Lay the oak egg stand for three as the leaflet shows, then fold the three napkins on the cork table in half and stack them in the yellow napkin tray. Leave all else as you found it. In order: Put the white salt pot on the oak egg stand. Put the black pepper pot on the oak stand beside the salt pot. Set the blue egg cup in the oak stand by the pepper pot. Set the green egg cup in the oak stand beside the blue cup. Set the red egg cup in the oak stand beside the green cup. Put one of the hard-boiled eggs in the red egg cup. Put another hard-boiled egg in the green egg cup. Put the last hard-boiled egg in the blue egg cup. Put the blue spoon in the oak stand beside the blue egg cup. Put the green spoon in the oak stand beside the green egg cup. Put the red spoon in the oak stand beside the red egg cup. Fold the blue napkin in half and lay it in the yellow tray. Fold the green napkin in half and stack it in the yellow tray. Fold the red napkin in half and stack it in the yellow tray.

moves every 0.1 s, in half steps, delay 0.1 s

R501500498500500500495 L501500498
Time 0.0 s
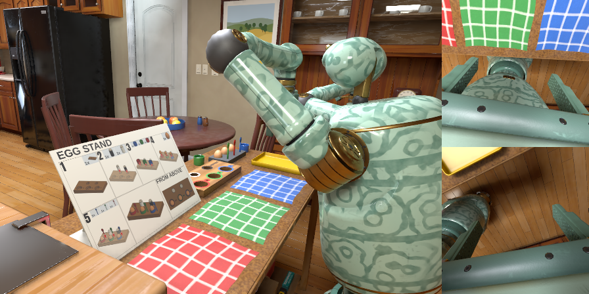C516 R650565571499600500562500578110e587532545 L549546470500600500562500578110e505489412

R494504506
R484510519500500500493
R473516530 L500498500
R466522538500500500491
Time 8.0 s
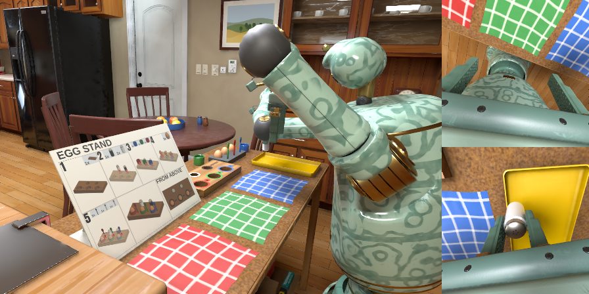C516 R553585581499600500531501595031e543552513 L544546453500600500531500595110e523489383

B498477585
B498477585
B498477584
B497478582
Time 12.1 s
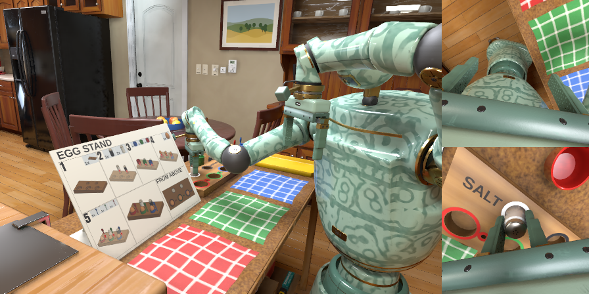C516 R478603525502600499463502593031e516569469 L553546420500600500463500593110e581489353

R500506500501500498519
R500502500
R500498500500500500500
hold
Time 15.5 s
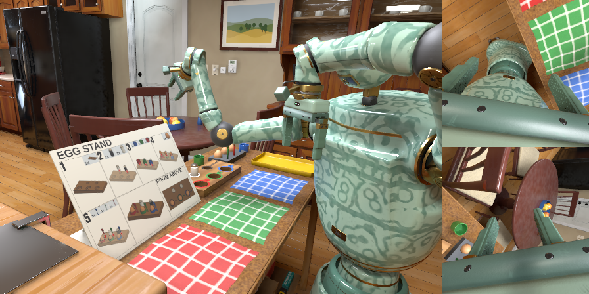C516 R449523555449556565447420527056e506557508 L553546420500600500463500593110e581489353

R447474471562468474500e516508586
R450504475558472469500e519506581
R453530481552476464500e524504577
R460552493546480462500e525502571
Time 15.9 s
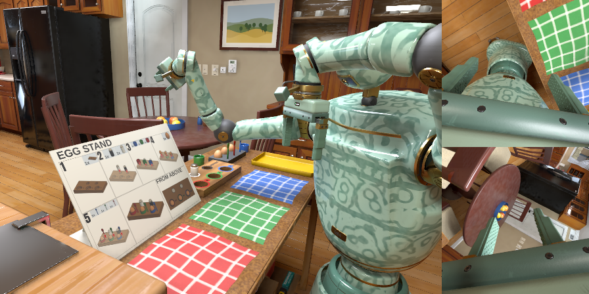C516 R438519549444536574431430482056e509558524 L553546420500600500463500593110e581489353

R467566504538484460500e527500565
R478572513533486461500e525500559
R486570520527490463500e523498551
R494564522521494468500e520498540
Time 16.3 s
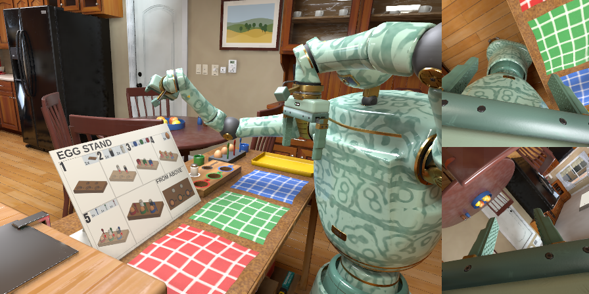C516 R432531550445531577419456460056e513557534 L553546420500600500463500593110e581489353

R498552522514496476500e517496531
R500538519509498482500e513498522
R503522511504500489500e507498511
R502508504
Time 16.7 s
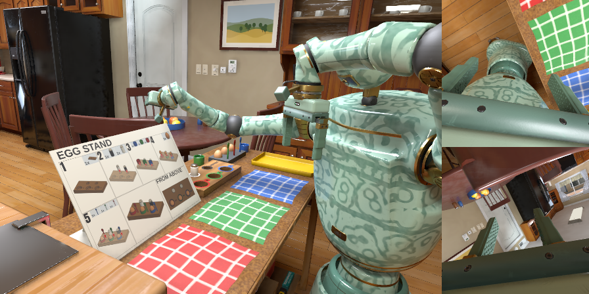C516 R431542554449532580414477454056e516557541 L553546420500600500463500593110e581489353

hold
hold
R500498500500498500500
R499494502504498500500
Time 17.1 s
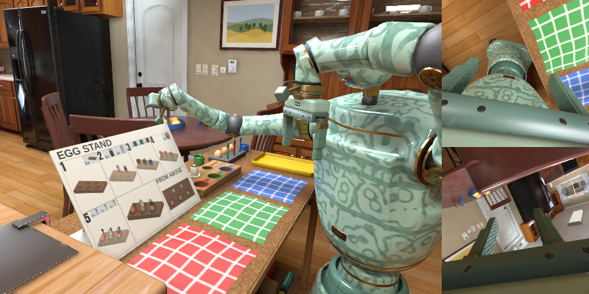C516 R431543555449532580414479454056e517557541 L553546420500600500463500593110e581489353

R498488508510496499500
R495482513516494496500
R490476517525492494500
R489468519533490492500
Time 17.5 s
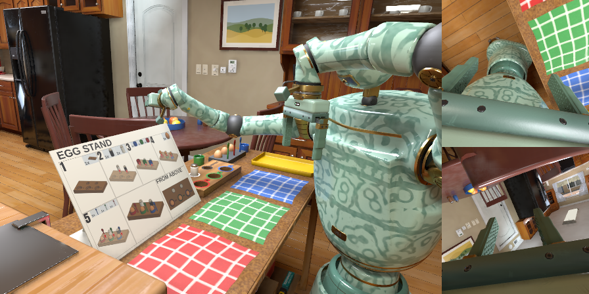C516 R430541556447526581415485449056e518557542 L553546420500600500463500593110e581489353

R486460520540486491500e509506512
R483454518548484489500e511508513
R478450513555484486500e512508514
R475446506560482485500e515506518
